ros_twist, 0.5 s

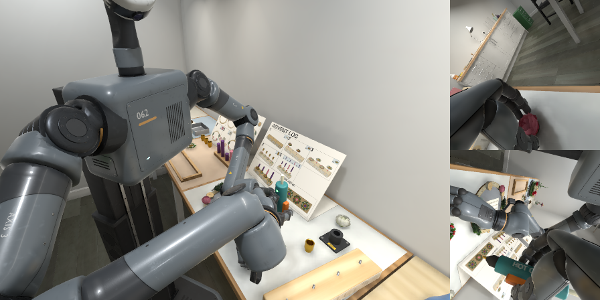R 446 24 283, 46 80 -39, -87 50 1, 33, tips 17 19 124, 26 69 125, 6 68 126, -13 41 61. L 367 35 26, 20 2 -98, -23 97 -3, 37, tips 16 -18 124, 26 -71 125, 6 -71 125, -13 -40 66. Base. Camera 514 -427 680, -39 79 -47, 90 43 -1

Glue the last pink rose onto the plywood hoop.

right_twist: {linear: {x: 0.000, y: 0.000, z: 0.000}, angular: {x: 0.00, y: 0.00, z: 0.00}}
right_gripper: {position: 0.018}
right_thumb: {thumb_x: 0.000, thumb_y: 0.000, thumb_z: 0.000}
right_index: {index_x: 0.000, index_y: 0.000, index_z: 0.000}
right_middle: {middle_x: 0.000, middle_y: 0.000, middle_z: 0.000}
right_ring: {ring_x: 0.000, ring_y: 0.000, ring_z: 0.000}
left_twist: {linear: {x: 0.000, y: 0.000, z: 0.022}, angular: {x: 0.00, y: 0.00, z: 0.00}}
left_gripper: {position: 0.019}
left_thumb: {thumb_x: 0.001, thumb_y: -0.005, thumb_z: -0.002}
left_index: {index_x: 0.001, index_y: 0.002, index_z: -0.002}
left_middle: {middle_x: 0.000, middle_y: 0.003, middle_z: -0.002}
left_ring: {ring_x: 0.000, ring_y: 0.000, ring_z: -0.004}
cmd_vel: {linear: {x: 0.000, y: 0.000}, angular: {z: 0.000}}
